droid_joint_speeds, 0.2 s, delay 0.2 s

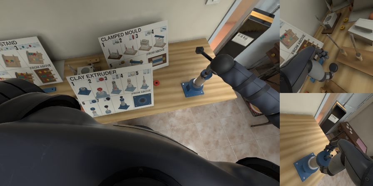R joints 46 43 -67 107 21 -89 89, 538 -223 203, 1 1 -100, 86 -51 0, 48, tips 13 14 124, 24 78 126, 6 78 125, -10 43 56, -22 42 51. L joints -40 38 52 59 97 -65 -89, 132 678 70, 0 0 -100, -99 16 0, 45, tips 15 -17 125, 23 -77 126, 6 -77 125, -10 -40 66, -22 -39 59. Torso joints 894. Base. Head 18 68. Camera 103 17 760, 36 12 -93, 31 -95 0

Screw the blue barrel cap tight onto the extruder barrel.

[0.02, -0.09, 0.02, -0.09, -0.01, -0.15, 0.09, 0.65, 0.006, 0.003, -0.003, 0.000, 0.000, 0.000, -0.003, 0.006, 0.005, 0.000, 0.000, 0.000, 0.000, 0.000, 0.000, 0.01, 0.01, 0.00, -0.01, 0.00, 0.00, 0.00, 0.53, 0.000, 0.000, 0.000, 0.000, 0.000, 0.000, 0.000, 0.000, 0.000, 0.000, 0.000, 0.000, 0.000, 0.000, 0.000, 0.000, 0.000, 0.000, 0.00, 0.00, 0.00]
